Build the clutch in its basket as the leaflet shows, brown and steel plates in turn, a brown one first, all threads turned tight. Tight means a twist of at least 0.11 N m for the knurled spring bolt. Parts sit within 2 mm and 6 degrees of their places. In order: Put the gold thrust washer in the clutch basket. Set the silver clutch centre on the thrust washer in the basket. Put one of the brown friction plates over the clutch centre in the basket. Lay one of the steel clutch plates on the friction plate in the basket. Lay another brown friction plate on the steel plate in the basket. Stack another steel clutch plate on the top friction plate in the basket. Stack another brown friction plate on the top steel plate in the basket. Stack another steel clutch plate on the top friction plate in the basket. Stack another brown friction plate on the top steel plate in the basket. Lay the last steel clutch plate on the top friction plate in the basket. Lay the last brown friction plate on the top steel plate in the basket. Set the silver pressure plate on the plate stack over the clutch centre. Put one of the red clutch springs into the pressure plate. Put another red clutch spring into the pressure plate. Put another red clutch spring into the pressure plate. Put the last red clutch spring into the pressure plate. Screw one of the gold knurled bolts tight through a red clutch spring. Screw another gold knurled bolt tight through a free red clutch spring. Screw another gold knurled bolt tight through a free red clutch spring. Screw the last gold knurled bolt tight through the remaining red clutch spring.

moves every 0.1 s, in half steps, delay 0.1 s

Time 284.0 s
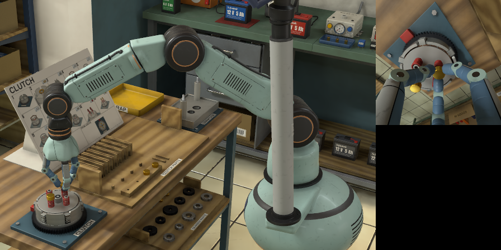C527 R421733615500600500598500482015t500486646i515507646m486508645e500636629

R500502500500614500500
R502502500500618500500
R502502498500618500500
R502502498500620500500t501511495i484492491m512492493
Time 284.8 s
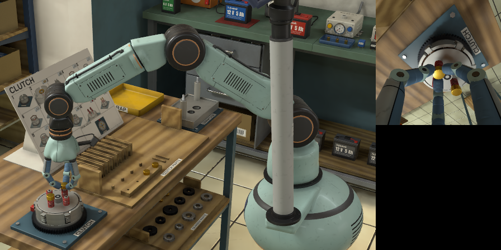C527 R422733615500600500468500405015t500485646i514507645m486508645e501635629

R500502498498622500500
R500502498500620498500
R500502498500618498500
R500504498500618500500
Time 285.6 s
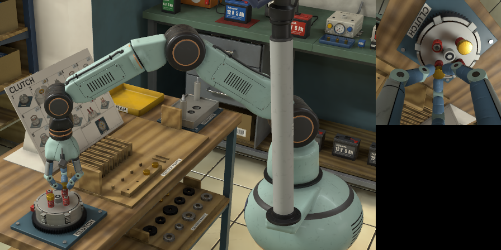C527 R422733615501600500415501552015t500485646i514507645m486508645e501636629

R500502500500618500500
R498504500500616500500
R500502500500616500500t501511494i484493491m512491493
R500502500500620500500
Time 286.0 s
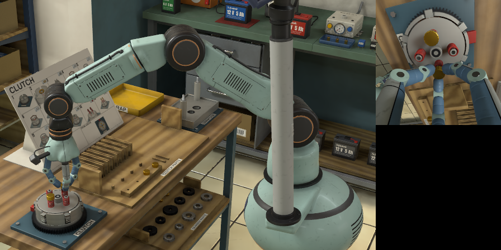C527 R422733615500600500486500599015t500485646i514507645m486508645e500636629

R500504500500618500500
R500502500500620500500t501511495
R500502500500618500500
R500502500500610500500t501508496i488494494m509494495
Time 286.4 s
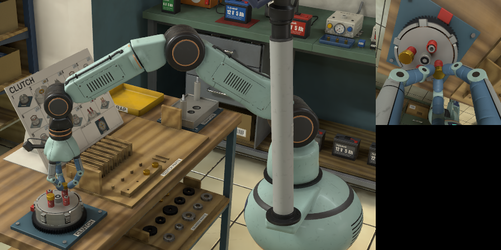C527 R422733615500600499568500573015t500485646i514507645m486507645e500636629

R502502500500572500500t500503498i496498498m503498498
R502502500500518500500t500499500i501501500m499501500
R500498500500456500500t500497500i502502500m497502500
R500494500500406500500t500498500m498501500
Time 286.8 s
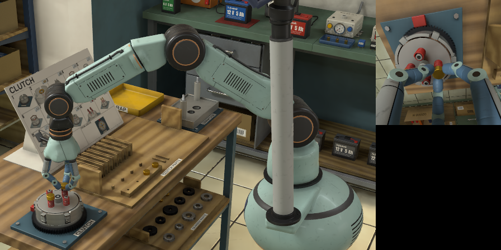C527 R422733615500600499590500544018t500483646i516508646m485508646e501635629

R500494500500386500500
R500496500500380500500
R500498500500380500500t500499500m499501500
R500500500500380500500t500498501i501500501m499501501
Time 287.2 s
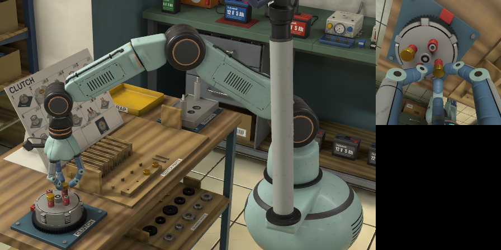C527 R422732615500600499526500597021t500482646i516509645m483509645e501635629

R500500500500382500500i501501501
R500500500500382500500m499501501
R500500500500380500500t500499500i501501500
R500500500500382500500
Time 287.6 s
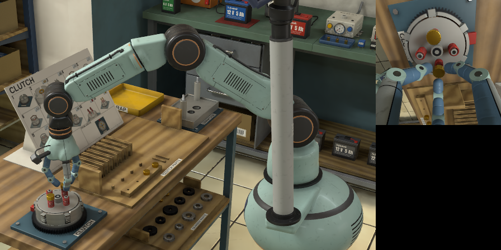C527 R422732615501600500441501580024t500480647i517510646m482510646e501635629

R500500500500382500500
R500500500500380500500
R500500500500380500500
R500500500500382500500
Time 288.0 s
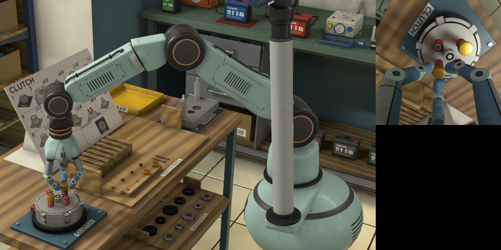C527 R422732615500600500400500505025t500479647i518511646m482510647e501635629

R500500500500380500500
R500500500500382500500
R500500500500380500500
R500500500500380500500
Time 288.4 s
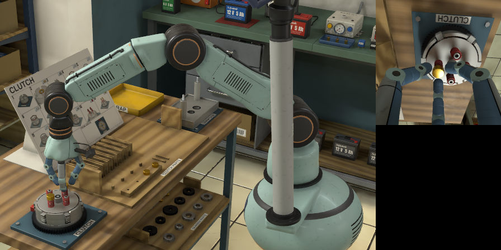C527 R422732615500600500434500425025t500479647i518511646m482510647e501635629

R500500500500380500500
R500500500500382500500
R500500500500382500500
R500500500500380500500
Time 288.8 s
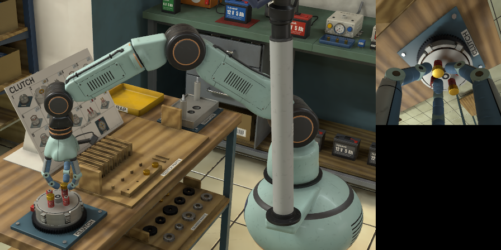C527 R422732615500600499518499402025t500479647i518511646m482510647e501635629

R500504500500382500500
R500508500500390500500t500505500i496498500m504498500
R500506500500430500500
R500502500500480502500t500505500i496498500m504498500
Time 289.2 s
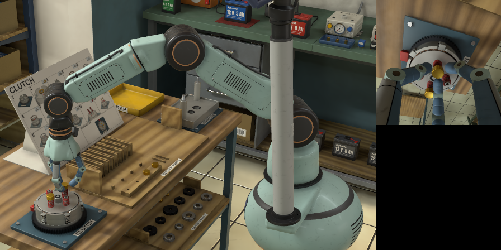C527 R422733615501600500584499446022t500482647i517510646m484509647e500636629

R500502500500544500500t500500499i496498500m504498500
R500502500500594500500t500502499i499499499m502499499
R500502500500614500500t500507497i493496496m507495496
R500500500500616500500t500512495i487494493m512491492
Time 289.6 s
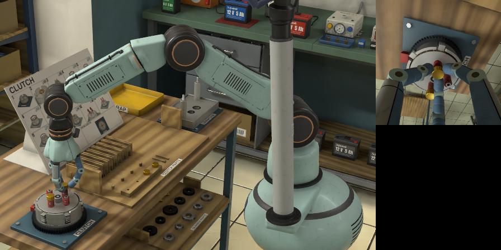C527 R422733615500600499555500417018t500483647i515508647m486509647e501636629

R500500500500620500500t500514493i484492491m515489490
R500500500500620500500
R500500498500620498500t500513494
R500500498500618498500m514489491
